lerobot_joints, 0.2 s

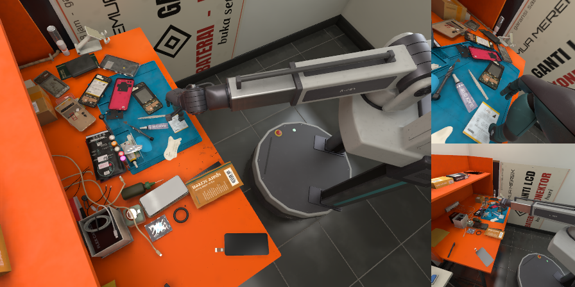R joints -23 80 165 -35 -66 77, 732 187 827, 2 4 -100, 73 -69 -1, 62, tips 15 9 122, 24 86 123, 6 86 123, -8 31 78, -19 32 70. Torso joints 638. Camera 527 648 1670, 2 -41 -91, -96 -25 9
{"j1.pos": -22.6, "j2.pos": 80.2, "j3.pos": 164.9, "j4.pos": -35.4, "j5.pos": -66.0, "j6.pos": 77.3, "grip.pos": 67, "thumb_x.pos": 14.9, "thumb_y.pos": 9.3, "thumb_z.pos": 121.8, "index_x.pos": 23.7, "index_y.pos": 86.5, "index_z.pos": 123.1, "middle_x.pos": 6.2, "middle_y.pos": 86.3, "middle_z.pos": 123.2, "ring_x.pos": -8.4, "ring_y.pos": 31.4, "ring_z.pos": 78.1, "little_x.pos": -18.5, "little_y.pos": 32.0, "little_z.pos": 70.4, "t1.pos": 637.8}

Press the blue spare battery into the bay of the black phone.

{"j1.pos": -23.2, "j2.pos": 80.1, "j3.pos": 152.3, "j4.pos": -35.4, "j5.pos": -66.5, "j6.pos": 77.8, "grip.pos": 87, "thumb_x.pos": 15.0, "thumb_y.pos": -1.8, "thumb_z.pos": 121.8, "index_x.pos": 23.7, "index_y.pos": 96.3, "index_z.pos": 121.0, "middle_x.pos": 6.2, "middle_y.pos": 96.3, "middle_z.pos": 122.6, "ring_x.pos": -8.4, "ring_y.pos": 31.3, "ring_z.pos": 77.9, "little_x.pos": -18.3, "little_y.pos": 32.0, "little_z.pos": 70.9, "t1.pos": 637.8}
